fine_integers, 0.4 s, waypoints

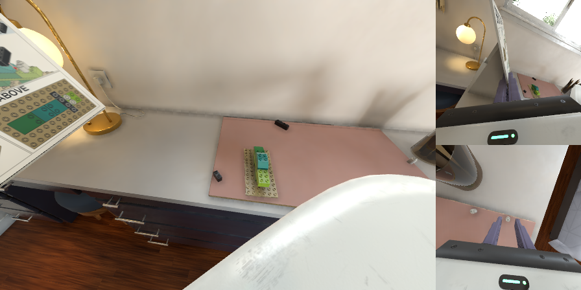R -18 -741 76, -9 -15 -98, -85 52 0, 37. L 317 329 385, 66 -72 -22, -56 -66 50, 3. Base. Camera 140 -41 440, 61 -36 -71, -50 -86 0
-1781,-74086,7635,14628,-26015,1257,3661,31672,32890,38498,19613,-2882,12215,273,0,0,0

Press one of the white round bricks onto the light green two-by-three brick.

-1813,-74039,7026,14636,-26005,1276,3662,31682,32902,38641,19489,-2932,12277,21,4,-3,0
